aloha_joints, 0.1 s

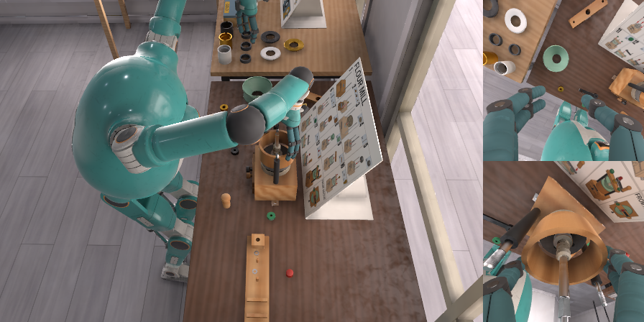R joints 133 39 -104 86 -53 90 -67, 447 -60 200, -25 -22 -94, 66 -75 0, 110, tips 0 -63 147, 12 64 148, -12 64 148. L joints 7 122 43 114 -51 99 -18, 342 315 345, 0 -1 -100, 45 -89 1, 54, tips 0 36 145, 12 -35 146, -12 -35 147. Torso joints 430. Base. Camera 413 -934 1221, -6 62 -79, 100 5 -3
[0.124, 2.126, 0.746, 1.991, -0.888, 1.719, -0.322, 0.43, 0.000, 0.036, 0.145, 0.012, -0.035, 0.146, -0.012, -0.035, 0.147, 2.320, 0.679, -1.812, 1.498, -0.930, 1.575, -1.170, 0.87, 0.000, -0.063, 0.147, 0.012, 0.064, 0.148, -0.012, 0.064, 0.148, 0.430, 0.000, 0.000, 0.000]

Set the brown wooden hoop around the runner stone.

[0.125, 2.126, 0.747, 1.990, -0.887, 1.720, -0.321, 0.43, 0.000, 0.037, 0.146, 0.012, -0.035, 0.146, -0.012, -0.035, 0.147, 2.319, 0.672, -1.833, 1.506, -0.933, 1.547, -1.161, 0.75, 0.000, -0.038, 0.149, 0.012, 0.043, 0.151, -0.012, 0.043, 0.151, 0.429, 0.000, 0.000, 0.000]
